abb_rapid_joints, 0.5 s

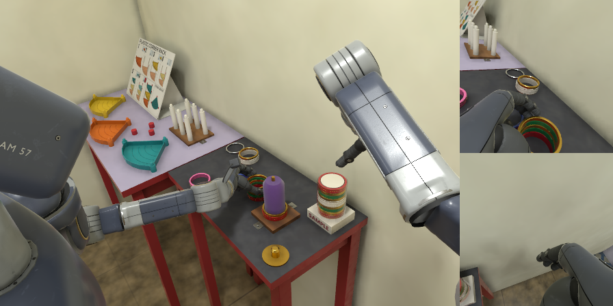R joints 16 105 -71 75 70 -105 111, 573 -53 319, 11 36 -93, 63 -75 -21, 96, tips 15 -12 123, 21 106 124, 4 106 125, -13 107 122, -28 104 102. L joints 67 49 -93 90 -9 -50 132, 626 334 48, 75 -27 -61, -39 -92 -8, 67, tips 15 -6 124, 24 -88 125, 6 -89 125, -10 -41 66, -21 -39 59. Torso joints 582. Base. Camera 80 -298 718, 49 67 -55, 75 -65 -12
T_ROB_R: MoveAbsJ [16.2,105.3,-71.3,74.5,70.2,-105.1,111.1], vmax, fine, tool0;
T_ROB_R: g_MoveTo 96.0;
T_ROB_R: Set_thumb [14.9,-12.0,123.1];
T_ROB_R: Set_index [21.1,105.6,124.2];
T_ROB_R: Set_middle [3.9,106.3,125.3];
T_ROB_R: Set_ring [-12.5,106.7,121.6];
T_ROB_R: Set_little [-28.2,104.4,102.2];
T_ROB_L: MoveAbsJ [67.3,48.8,-93.2,89.5,-9.4,-50.3,131.8], vmax, fine, tool0;
T_ROB_L: g_MoveTo 67.0;
T_ROB_L: Set_thumb [14.7,-6.1,124.1];
T_ROB_L: Set_index [23.8,-87.6,125.1];
T_ROB_L: Set_middle [6.3,-88.7,124.9];
T_ROB_L: Set_ring [-9.6,-40.7,65.8];
T_ROB_L: Set_little [-21.0,-39.1,59.3];
Set_torso [581.8];
Set_base [0.0,0.0,0.0];

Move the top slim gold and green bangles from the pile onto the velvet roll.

T_ROB_L: g_MoveTo 46.8;
T_ROB_L: Set_thumb [15.0,-12.4,124.3];
T_ROB_L: Set_index [23.4,-82.8,125.1];
T_ROB_L: Set_middle [6.3,-84.9,125.2];
T_ROB_L: Set_ring [-9.6,-40.6,61.0];
T_ROB_L: Set_little [-20.2,-39.7,55.0];
